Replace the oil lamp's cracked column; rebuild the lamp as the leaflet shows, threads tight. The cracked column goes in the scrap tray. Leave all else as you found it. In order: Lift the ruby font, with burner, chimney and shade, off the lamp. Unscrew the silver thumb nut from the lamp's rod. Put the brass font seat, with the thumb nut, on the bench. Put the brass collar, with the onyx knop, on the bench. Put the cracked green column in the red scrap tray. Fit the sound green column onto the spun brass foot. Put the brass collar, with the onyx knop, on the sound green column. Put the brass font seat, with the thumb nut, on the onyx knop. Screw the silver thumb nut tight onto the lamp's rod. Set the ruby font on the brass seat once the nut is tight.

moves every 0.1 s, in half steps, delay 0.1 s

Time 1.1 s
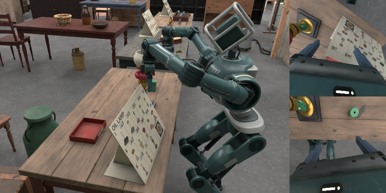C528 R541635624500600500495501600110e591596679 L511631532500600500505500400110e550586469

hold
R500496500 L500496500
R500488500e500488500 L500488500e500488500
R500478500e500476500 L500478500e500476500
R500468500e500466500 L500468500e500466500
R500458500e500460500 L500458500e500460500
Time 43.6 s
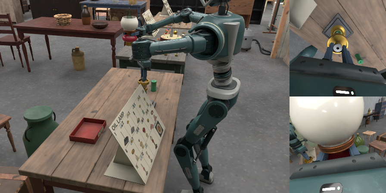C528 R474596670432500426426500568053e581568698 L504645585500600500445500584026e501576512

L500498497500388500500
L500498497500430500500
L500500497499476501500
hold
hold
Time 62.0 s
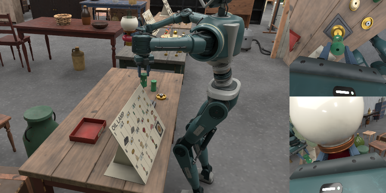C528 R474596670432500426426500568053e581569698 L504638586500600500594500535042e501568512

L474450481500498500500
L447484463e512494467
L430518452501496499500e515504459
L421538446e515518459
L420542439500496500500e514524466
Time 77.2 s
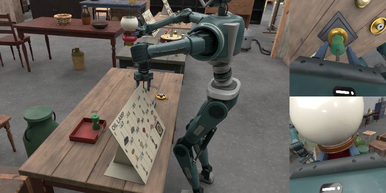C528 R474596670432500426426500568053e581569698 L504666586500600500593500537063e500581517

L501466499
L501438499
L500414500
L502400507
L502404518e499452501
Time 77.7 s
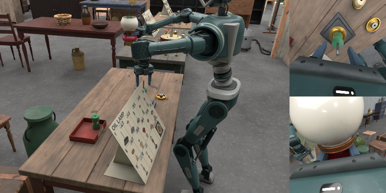C528 R474596670432500426426500568053e581569698 L504653586500600500593500537066e500576514

L499442552e489466545
L497484586500500500500
L497510603
L497520606
L499538599
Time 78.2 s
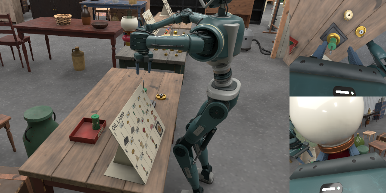C528 R474596670432500426426500568053e581569698 L503642605500600500593500537066e498571535

L499556588
L497578569
L498592554
L499602535
L499606521
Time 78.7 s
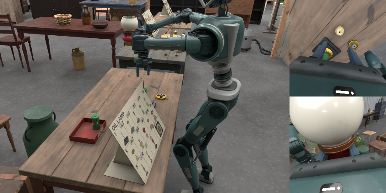C528 R474596670432500426426500568053e581569698 L503658624501600500593500537066e500581552

L500598511
L499580504
L499554501
L500530500
hold
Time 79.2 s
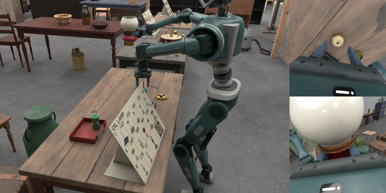C528 R474596670432500426426500568053e581569698 L503680628500600500593500537066e504594559

L501502499
hold
hold
L501512499
L503528497
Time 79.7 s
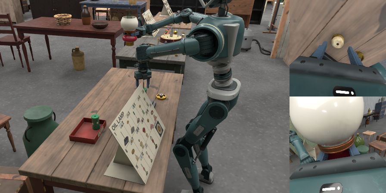C528 R474596670432500426426500568053e581569698 L503682627500600500593500537066e505595559

L506550497
L504564499
L500556500
L499536499
L500516500
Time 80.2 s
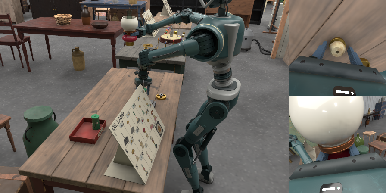C528 R474596670432500426426500568053e581569698 L503696627500600500593500537066e508602562

hold
hold
hold
L500500500500498500481
hold
hold
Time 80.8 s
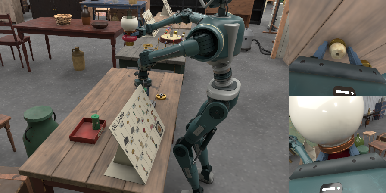C528 R474596670432500426426500568053e581569698 L503697627500600500593500537059e509604562

hold
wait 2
L501492499
L501478499
L499452499e484466490
L500424500e479450485
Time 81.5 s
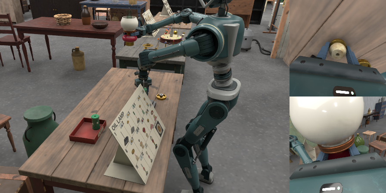C528 R474596670432500426426500568053e581569698 L503695627500600500593500538051e509603562

L500404500e476444479
L501398496e476442476
L501394493e477438475
L501394487e480438472
L501394482
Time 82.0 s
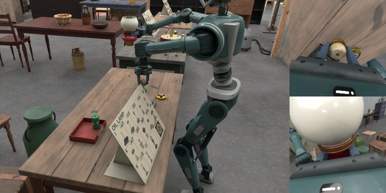C528 R474596670432500426426500568053e581569698 L503671626500600500593500538051e502588556

L501396476
L501402465
L503408450
L505424432
L503450414
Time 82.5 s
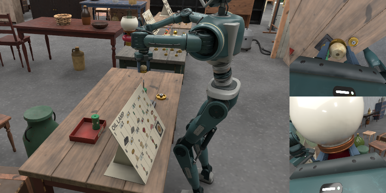C528 R474596670432500426426500568053e581569698 L504644618500600500593500538051e498573544

L504476401
L504496395
L503510402e514496405
L503520419
L503522445
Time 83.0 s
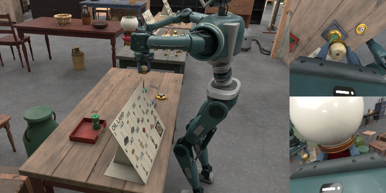C528 R474596670432500426426500568053e581569698 L504638593500600501593500538051e499569519

L501522473
L501514493
hold
L501500499
hold
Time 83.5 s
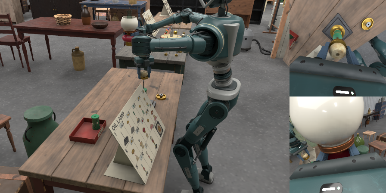C528 R474596670432500426426500568053e581569698 L505642585500600500593500538051e501570512

hold
L500498500
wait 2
L500504500
L500510500
L500516500
L500516500
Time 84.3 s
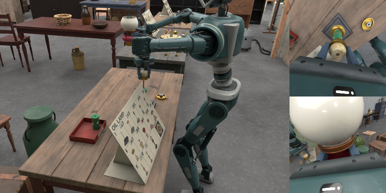C528 R474596670432500426426500568053e581569698 L505644585500600500593500538051e501571512

L500516500
L500514500
L501514499
L501512499
L500506500
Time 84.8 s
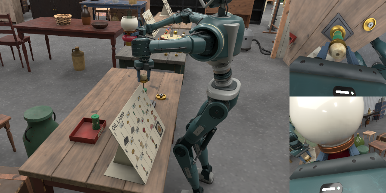C528 R474596670432500426426500568053e581569698 L504648585500600500593500538051e501573513

hold
hold
hold
L501508499
L501520499
L503536500
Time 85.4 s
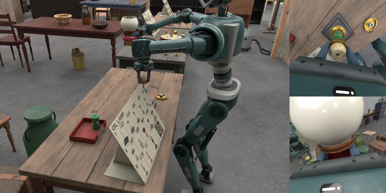C528 R474596670432500426426500568053e581569698 L504651585500600500593500538051e501574513

L500544500
L500538500
L500526500
L500518500
L500514500
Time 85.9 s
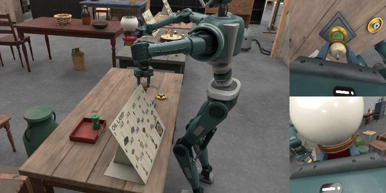C528 R474596670432500426426500568053e581569698 L504660585500600500593500538051e500579515

hold
hold
hold
L501500501500500500532
hold
hold
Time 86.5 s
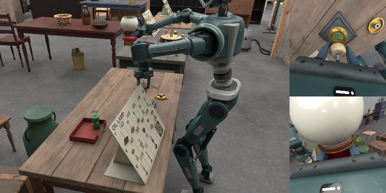C528 R474596670432500426426500568053e581569698 L504661586500600500593500538056e500580515

L501496499
L501484499
L501464499e500476494
L500434500
L504412501
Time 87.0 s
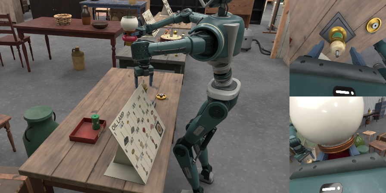C528 R474596670432500426426500568053e581569698 L504656586500600500593500538083e500577515

L520416519
L539438543
L556472566
L569502578500500500500
L573518582e490504605
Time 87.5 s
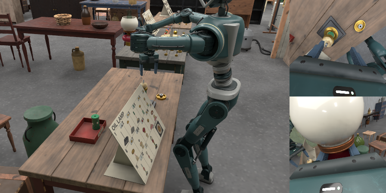C528 R474596670432500426426500568053e581569698 L514641596500600500593500538083e499570522

L571524582e497512606
L566542575e507530602
L559564566e513542590
L545582552
L535594539
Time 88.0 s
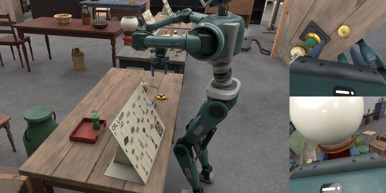C528 R474596670432500426426500568053e581569698 L532655618500600499593500538083e500579553

L524602526
L514606517
L506598508
L503584503
L500556500
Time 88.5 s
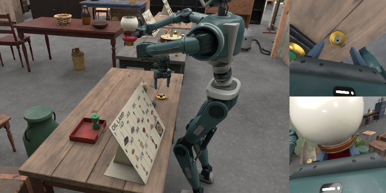C528 R474596670432500426426500568053e581569698 L536679622500600500593500538083e505593560

L499530499
hold
L500502500
hold
hold
L501510499
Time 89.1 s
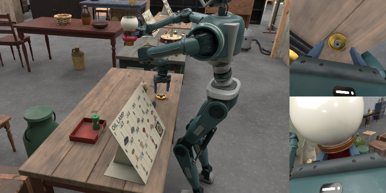C528 R474596670432500426426500568053e581569698 L536686622500600500593500538083e507598561

L501522499
L501536499
L503546500
L501542499
L500528500
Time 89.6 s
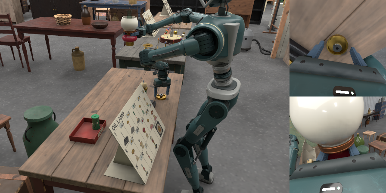C528 R474596670432500426426500568053e581569698 L536694622500600500593500537083e509602562

L500512500
hold
hold
L500490500
L500482500
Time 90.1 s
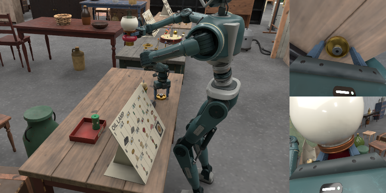C528 R474596670432500426426500568053e581569698 L536697622500600500593500537083e510604562

L499480501
L496484501
Le496488504
L500496500
hold
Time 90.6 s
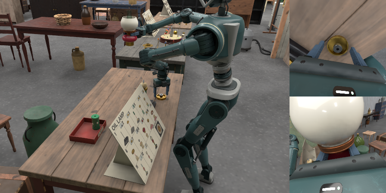C528 R474596670432500426426500568053e581569698 L536693622500600500593500538083e509602562

hold
L500500500500500500460
L500500500500500500460
L501500499500500500460
L501500499500500500460
L500500500500500500460
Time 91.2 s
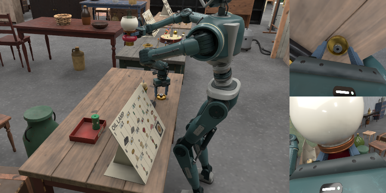C528 R474596670432500426426500568053e581569698 L536693622500600500593500538064e508601563

L500500500500500500468
hold
hold
hold
hold
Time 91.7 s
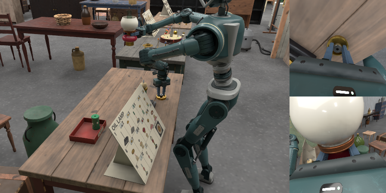C528 R474596670432500426426500568053e581569698 L536693622500600500593500538027e508601563

L500498500500500500495
hold
hold
L501498501
L501498504
L501500504
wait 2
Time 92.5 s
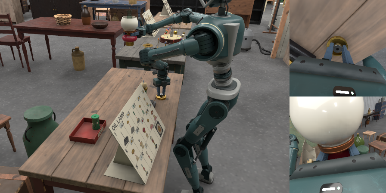C528 R474596670432500426426500568053e581569698 L536693623500600500593500538027e509601563

hold
L501500499500500500540
L501500499500500500540
L500500500500500500540
L500500500500500500540
L501498501500500500538
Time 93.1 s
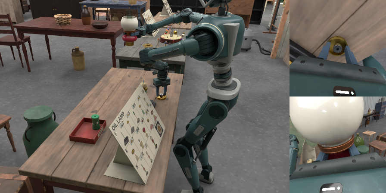C528 R474596670432500426426500568053e581569698 L536693623500600500593500538050e509601563

hold
hold
hold
hold
hold
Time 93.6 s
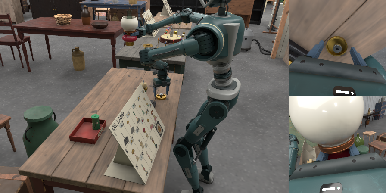C528 R474596670432500426426500568053e581569698 L536693623500600500593500538084e509601563

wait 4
L501494499
L501486499
L500470500
L501466499
L501502493
L504542487
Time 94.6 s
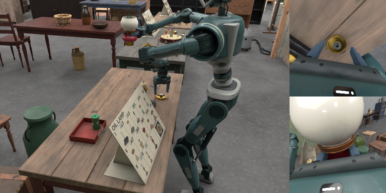C528 R474596670432500426426500568053e581569698 L536687623500600500593500538084e507598562

L504550490
L501536496
L500518500
hold
hold
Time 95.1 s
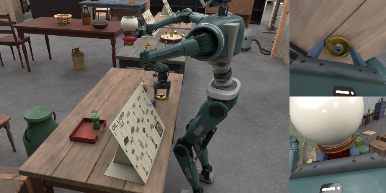C528 R474596670432500426426500568053e581569698 L536697621500600500593500538084e510604562

hold
L499498501501500501479
L500498503
hold
hold
L500500500
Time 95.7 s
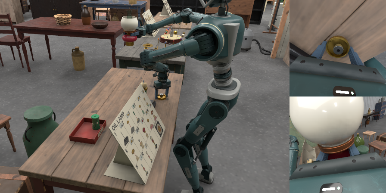C528 R474596670432500426426500568053e581569698 L536697622500600500593500538069e510604562

L500498500
L500484500500500500494
L500464500
L500434500
L501408499
L500396497
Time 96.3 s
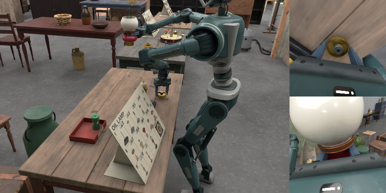C528 R474596670432500426426500568053e581569698 L536686622500600501593500537069e506597561

L498392493e477432486
L494390489
L488390486
L483394478
L474398469
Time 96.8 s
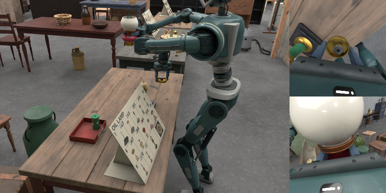C528 R474596670432500426426500568053e581569698 L535660620500600501593500538069e501582556

L464410457
L454422444
L441448432
L431474422
L429494418e505490397
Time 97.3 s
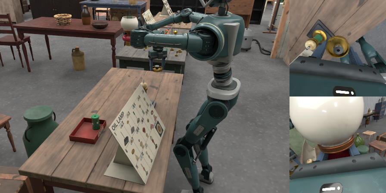C528 R474596670432500426426500568053e581569698 L522637605500600501593500537069e498569531

L431504419499502501500e511494402
L438512429e514504419
L450520440e515508439
L470522465
L487516487
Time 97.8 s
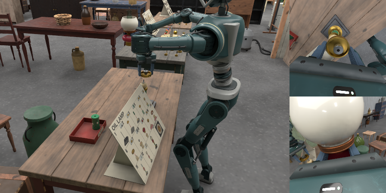C528 R474596670432500426426500568053e581569698 L506640587500600500593500537069e501570514

L499508499
L503502500
hold
hold
hold
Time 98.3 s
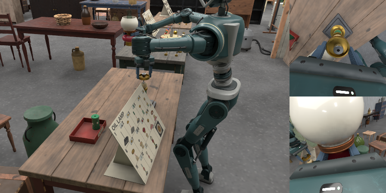C528 R474596670432500426426500568053e581569698 L505642586499600500593501537069e501571512

L500500500
L500502497
L500506497
L500508497
L500510500
L500510500
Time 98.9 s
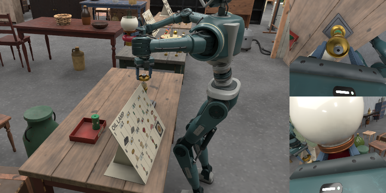C528 R474596670432500426426500568053e581569698 L505644585499600500593501537069e501571512

L501510499
L501510499
L501510499
L501510499
L501510499
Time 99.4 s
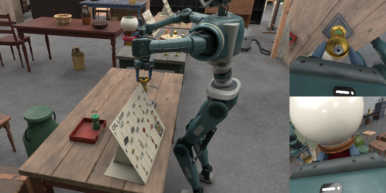C528 R474596670432500426426500568053e581569698 L504647585499600500593501537069e501573512

L501510499
L501510499
L501510499
L501510499
L501510499
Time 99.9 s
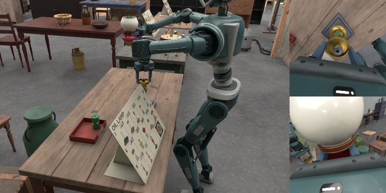C528 R474596670432500426426500568053e581569698 L504650585499600501593501537069e501574513

L501510499
R501500499 L501498499
R500500500
hold
hold
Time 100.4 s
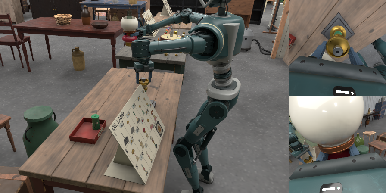C528 R474596670432500426426500568053e581569698 L504651585499600500593500537069e501575513

hold
hold
L501498499500500500510
hold
hold
L501496499500492500500
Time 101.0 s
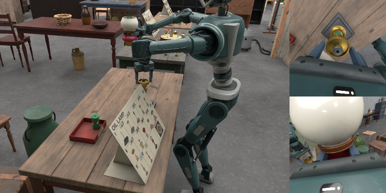C528 R474596670432500426426500568053e581569698 L505651585499600500593501537079e501575513

L500488500500460500500
L500480500500426500500
L501478499501410499500
L501482499503406500500
L501490499500406500500e500498500
